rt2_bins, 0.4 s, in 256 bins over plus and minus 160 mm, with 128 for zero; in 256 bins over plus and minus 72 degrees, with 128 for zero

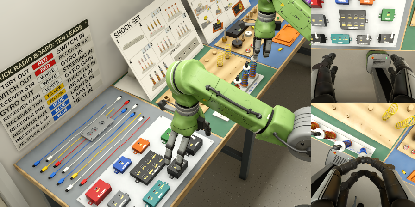R 505 -221 130, 1 0 -100, 49 -87 0, 2, tips 18 -9 147, 18 10 147, -18 7 146, -18 -4 147. L 471 311 152, 0 0 -100, 0 -100 0, 126, tips 18 74 147, 18 -74 147, -18 -74 147, -18 74 147. Base. Camera 117 815 910, 49 -54 -69, -79 -61 -8

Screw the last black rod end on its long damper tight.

0 131 124 128 127 128 160 238 128 125 128 128 132 128 128 132 128 128 124 128 128 128 128 128 128 128 0 128 128 128 128 128 128 128 128 128 128 128 128 128 128 128
